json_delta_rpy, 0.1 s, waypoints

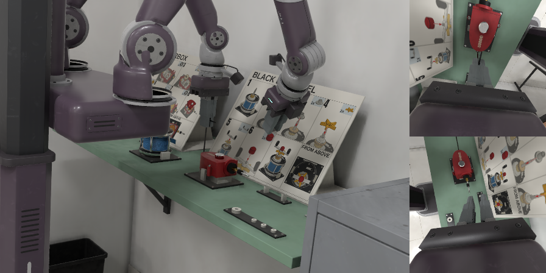R 406 -210 190, 21 57 -79, 97 -6 22, 16. L 393 26 146, -1 0 -100, -100 -2 1, 2. Base. Camera -615 -1272 511, 59 77 -24, 80 -59 8

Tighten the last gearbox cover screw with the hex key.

{"right": {"position": {"x": 0.1, "y": -0.4, "z": -0.2}}, "left": {"position": {"x": 0.1, "y": 0.3, "z": -0.5}, "rotation": {"roll": 0.0, "pitch": 0.1, "yaw": 29.1}, "grip": 0.00}, "base": {"forward": 0.7, "left": -0.5, "turn_left": 0.0}}
